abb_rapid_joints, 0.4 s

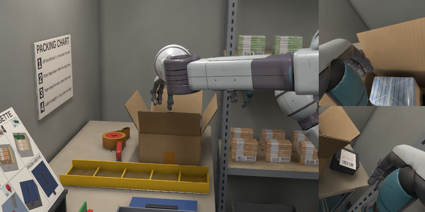R joints 6 21 41 139 21 -92 9, 439 -551 206, 20 -12 -97, 85 -47 24, 40, tips 21 28 153, 30 88 155, 6 88 154. L joints 95 -6 -88 65 59 -59 39, 748 -367 205, 0 1 -100, -78 62 1, 82, tips 21 -7 153, 30 -110 155, 6 -109 154. Torso joints 542. Base. Camera 107 1297 660, 36 -90 -25, -93 -37 1
T_ROB_R: MoveAbsJ [6.3,20.5,40.7,138.5,21.0,-92.4,9.1], vmax, fine, tool0;
T_ROB_R: g_MoveTo 40.1;
T_ROB_R: Set_thumb [21.4,27.9,153.2];
T_ROB_R: Set_index [29.7,88.4,154.9];
T_ROB_R: Set_middle [5.9,88.5,154.5];
T_ROB_L: MoveAbsJ [95.0,-6.1,-88.2,65.2,59.2,-59.3,38.8], vmax, fine, tool0;
T_ROB_L: g_MoveTo 82.3;
T_ROB_L: Set_thumb [21.2,-6.9,153.3];
T_ROB_L: Set_index [29.8,-109.8,154.7];
T_ROB_L: Set_middle [5.9,-109.3,154.4];
Set_torso [541.8];
Set_base [0.0,0.0,0.0];

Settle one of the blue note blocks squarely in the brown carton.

T_ROB_R: MoveAbsJ [6.4,20.6,40.7,138.6,21.0,-92.5,9.2], vmax, fine, tool0;
T_ROB_R: g_MoveTo 40.0;
T_ROB_R: Set_thumb [21.4,28.0,153.2];
T_ROB_R: Set_index [29.7,87.7,155.0];
T_ROB_L: MoveAbsJ [92.0,-7.2,-83.9,56.0,77.1,-53.2,-0.6], vmax, fine, tool0;
T_ROB_L: g_MoveTo 82.8;
T_ROB_L: Set_thumb [21.3,-6.5,153.5];
T_ROB_L: Set_index [29.8,-108.8,154.9];
T_ROB_L: Set_middle [5.9,-109.1,154.4];
Set_base [0.1,0.0,0.0];
